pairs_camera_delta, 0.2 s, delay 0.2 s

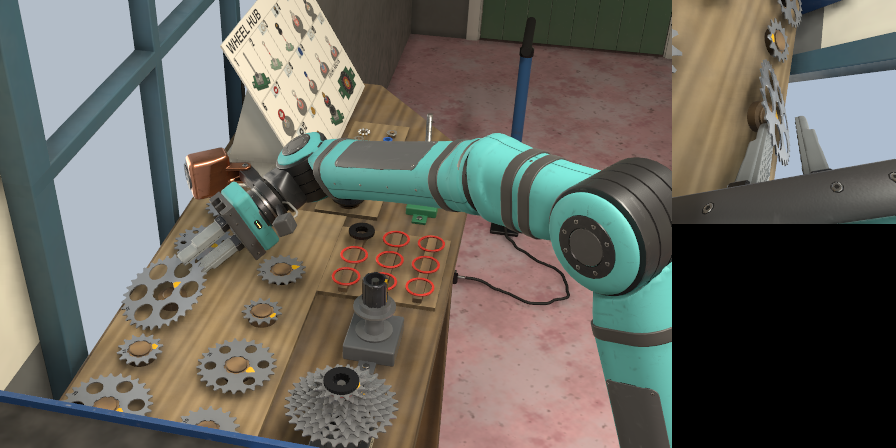R -207 56 1391, -77 63 -13, -38 -61 -70, 25. Base. Camera 896, 0 -82 -57

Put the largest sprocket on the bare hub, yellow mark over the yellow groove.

position x=+0 y=+0 z=-1 grip=-25 | base forward=+0 left=+0 turn_left=+0.0
